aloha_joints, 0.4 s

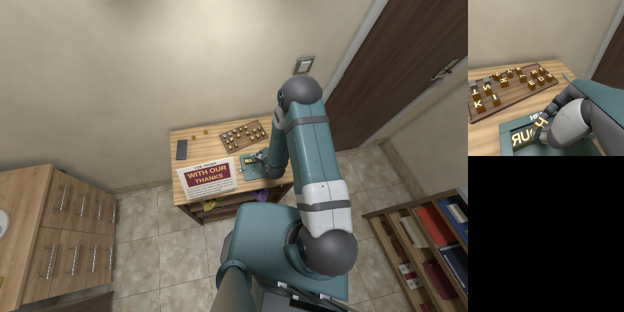R joints -21 66 128 -55 51, 447 187 73, 7 53 -84, 95 -31 -11, 4, tips 15 33 124, 16 60 126, 6 45 63. Torso joints 879. Base. Head 14 63. Camera 1 188 950, 44 11 -89, 24 -97 0
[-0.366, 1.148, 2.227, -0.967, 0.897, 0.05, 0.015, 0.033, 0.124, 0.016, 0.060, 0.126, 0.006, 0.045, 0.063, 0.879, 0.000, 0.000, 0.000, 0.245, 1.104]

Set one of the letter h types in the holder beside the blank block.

[-0.317, 1.313, 2.265, -1.208, 0.904, 0.00, 0.017, 0.042, 0.122, 0.017, 0.050, 0.122, 0.006, 0.045, 0.062, 0.879, 0.000, 0.000, 0.000, 0.243, 1.103]
